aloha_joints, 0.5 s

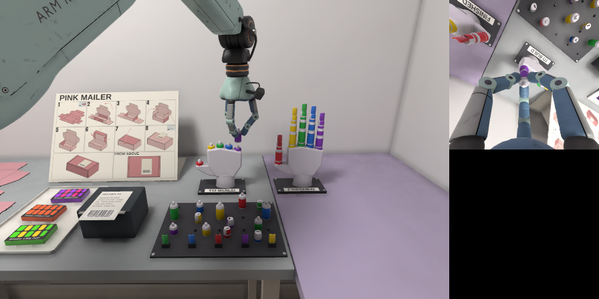R joints -6 42 63 -1 67 -118, 614 61 180, 1 0 -100, -55 83 0, 14, tips 0 -15 146, 13 7 146, -13 7 146. Torso joints 258. Base. Camera -16 -276 400, 80 48 -36, 51 -86 -3
[-0.097, 0.729, 1.092, -0.015, 1.164, -2.057, 0.10, 0.000, -0.015, 0.146, 0.013, 0.007, 0.146, -0.013, 0.007, 0.146, 0.258, 0.000, 0.000, 0.000]

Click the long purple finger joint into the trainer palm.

[-0.098, 0.752, 1.099, -0.015, 1.134, -2.056, 0.07, 0.000, 0.007, 0.133, -0.014, -0.008, 0.126, 0.014, -0.009, 0.125, 0.258, 0.000, 0.000, 0.000]
